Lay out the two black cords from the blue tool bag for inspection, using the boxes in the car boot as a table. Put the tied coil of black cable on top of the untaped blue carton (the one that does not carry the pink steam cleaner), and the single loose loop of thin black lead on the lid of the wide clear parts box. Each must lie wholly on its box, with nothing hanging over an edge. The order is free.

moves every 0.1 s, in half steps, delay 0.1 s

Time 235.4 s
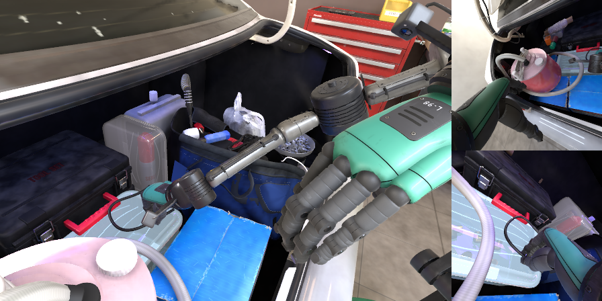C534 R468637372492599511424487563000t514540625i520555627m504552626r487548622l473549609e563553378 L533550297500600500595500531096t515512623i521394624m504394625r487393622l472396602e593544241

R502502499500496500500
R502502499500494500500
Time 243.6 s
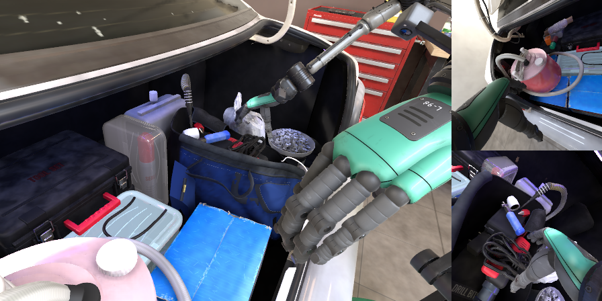C534 R532611445500600500412501548096t515488623i521606624m504606626r487607622l472604602e614504438 L533550298500600500595500531096t515512623i521394624m504394625r487393622l472396602e594544241

R499564498
R500550500
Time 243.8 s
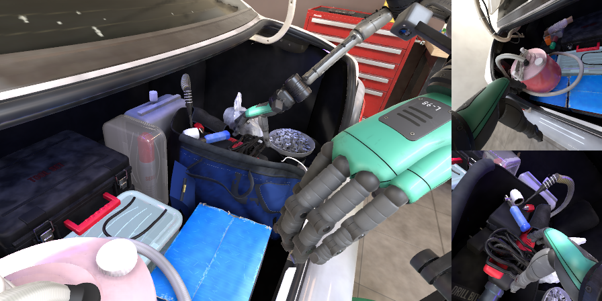C534 R532620445500600499413501549096t515488623i521606624m504606626r487607622l472604602e611508438 L533550298500600500595500531096t515512623i521394624m504394625r487393622l472396602e593544241

R500538500
R500522500
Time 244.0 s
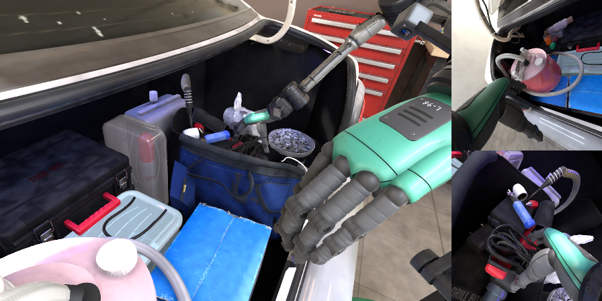C534 R532623445500600500413500549096t515488623i521606624m504606626r487607622l472604602e608510438 L533550297500600500595500531096t515512623i521394624m504394625r487393622l472396602e593544241

hold
hold
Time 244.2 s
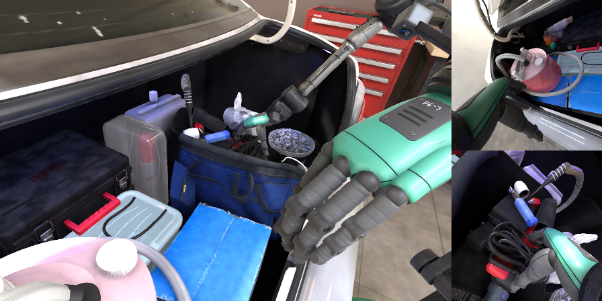C534 R532624445500600500413501549096t515488623i521606624m504606626r487607622l472604602e608511437 L533550298500600500595500531096t515512623i521394624m504394625r487393622l472396602e593544241

hold
hold
Rt500504501i500497501m500498500r500497500l500498501
